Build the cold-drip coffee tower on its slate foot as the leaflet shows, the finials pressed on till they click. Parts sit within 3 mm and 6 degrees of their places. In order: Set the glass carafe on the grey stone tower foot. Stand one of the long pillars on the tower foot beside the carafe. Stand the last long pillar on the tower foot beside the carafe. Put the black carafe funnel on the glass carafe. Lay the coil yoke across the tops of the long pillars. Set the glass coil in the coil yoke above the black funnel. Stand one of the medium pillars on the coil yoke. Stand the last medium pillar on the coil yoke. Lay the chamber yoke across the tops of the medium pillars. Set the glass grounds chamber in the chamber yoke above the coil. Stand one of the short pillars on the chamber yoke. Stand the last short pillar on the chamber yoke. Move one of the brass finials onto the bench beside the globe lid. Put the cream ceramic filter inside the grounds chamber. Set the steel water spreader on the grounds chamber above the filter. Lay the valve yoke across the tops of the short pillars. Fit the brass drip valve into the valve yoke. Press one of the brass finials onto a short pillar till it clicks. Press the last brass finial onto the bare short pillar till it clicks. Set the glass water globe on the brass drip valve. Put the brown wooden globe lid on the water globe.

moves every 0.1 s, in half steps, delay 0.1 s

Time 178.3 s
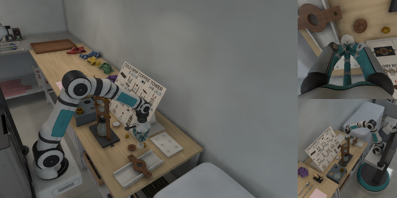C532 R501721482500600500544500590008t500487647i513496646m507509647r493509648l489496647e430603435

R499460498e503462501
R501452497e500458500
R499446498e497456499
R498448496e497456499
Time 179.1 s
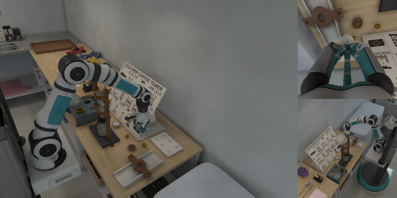C532 R501702482500600500544500590008t500487647i513496646m507509647r493509648l489496647e429585434

R499458498e503460501
R499458498e503460501
R498458496e503460501
R500456496e500460500
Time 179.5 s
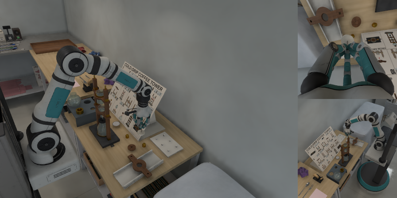C532 R501693483500600500544500590008t500487647i513496646m507509647r493509648l489496647e429576434

R501456497e500460500
R499458498e503460501
R499460498e503460501
R499460498i485504491l516506490e503460501
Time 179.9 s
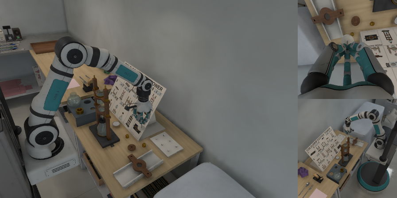C532 R501684482500600500544500590008t500487647i513496646m507509647r493509648l489496647e429568434

R499456498e500458500
R498454496e500458500
R498456496e501460502
R498460496e503460501
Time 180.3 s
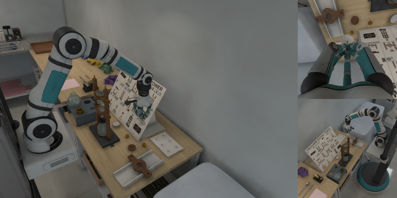C532 R501675482500600500544500590008t500487647i512496646m507509647r493509648l488496647e429559434

R499456498e503460501
R499456498e503460501
R499456498e501460502
R498458496e503460501
